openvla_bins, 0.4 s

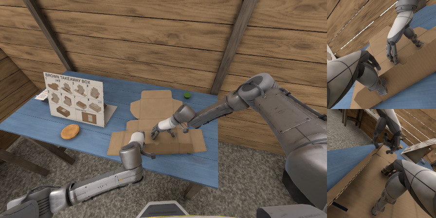R 0 173 834, -3 69 72, -100 1 -6, 104, tips 9 -11 133, 25 113 135, 7 113 135, -11 113 131. L -117 199 756, 0 54 84, 4 84 -54, 17, tips 16 -31 122, 16 -81 124, 6 -47 80, -10 -44 71. Base. Camera 765, 0 -65 -76

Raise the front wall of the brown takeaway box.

128 121 116 126 142 140 255 128 128 128 128 128 128 128 128 128 128 128 128 116 111 79 123 137 139 55 127 135 128 128 128 128 128 128 128 128 128 128 128 128 128
